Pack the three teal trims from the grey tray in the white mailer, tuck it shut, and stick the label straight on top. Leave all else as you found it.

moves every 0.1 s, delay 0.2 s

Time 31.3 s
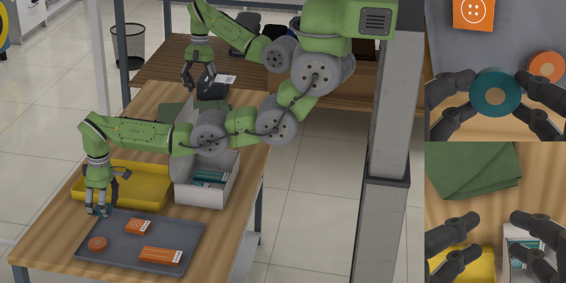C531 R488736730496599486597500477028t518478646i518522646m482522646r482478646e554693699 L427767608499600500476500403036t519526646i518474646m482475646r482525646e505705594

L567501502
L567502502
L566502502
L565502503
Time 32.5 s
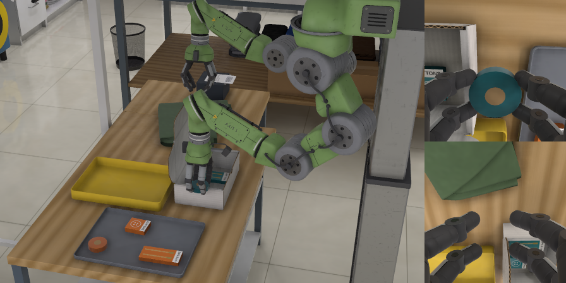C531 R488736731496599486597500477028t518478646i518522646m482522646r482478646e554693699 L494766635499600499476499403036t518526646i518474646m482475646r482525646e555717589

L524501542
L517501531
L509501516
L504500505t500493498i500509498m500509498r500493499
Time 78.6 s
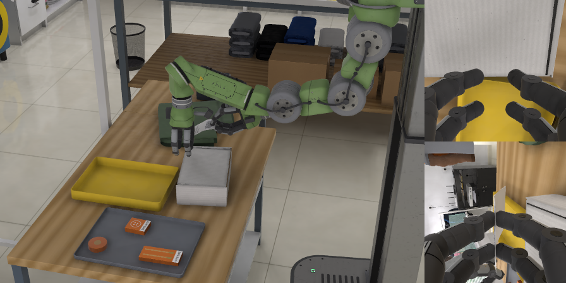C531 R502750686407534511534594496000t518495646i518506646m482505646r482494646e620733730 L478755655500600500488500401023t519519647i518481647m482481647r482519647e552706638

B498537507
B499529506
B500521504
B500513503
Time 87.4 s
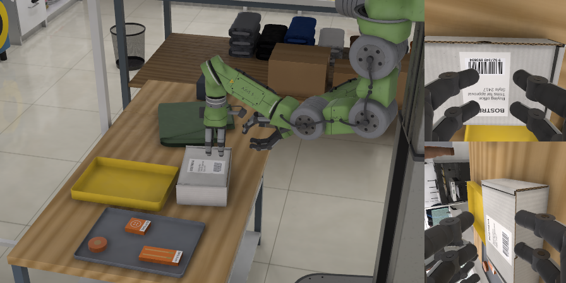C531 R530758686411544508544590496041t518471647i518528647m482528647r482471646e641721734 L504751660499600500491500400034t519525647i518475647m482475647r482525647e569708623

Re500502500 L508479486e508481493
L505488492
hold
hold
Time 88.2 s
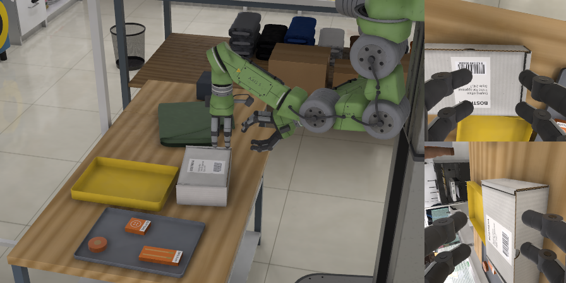C531 R530758686411544508544590496052t518466647i518534647m482534647r482466646e641722734 L507741654500600500491500400045t519530647i518470647m482469647r482530647e573701620

hold
hold
hold
hold
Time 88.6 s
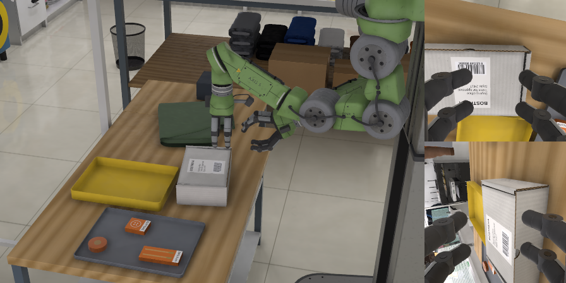C531 R530758686411544508544590496052t518466647i518534647m482534647r482466646e641722734 L507741654500600500491500400045t519530647i518470647m482469647r482530647e573701620

hold
hold
hold
hold
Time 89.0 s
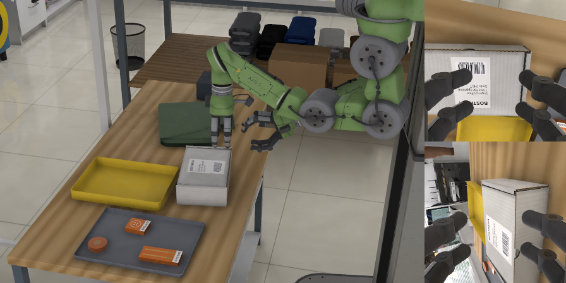C531 R530758686411544508544590496052t518466647i518534647m482534647r482466646e641722734 L507741654500600500491500400045t519530647i518470647m482469647r482530647e573701620

done
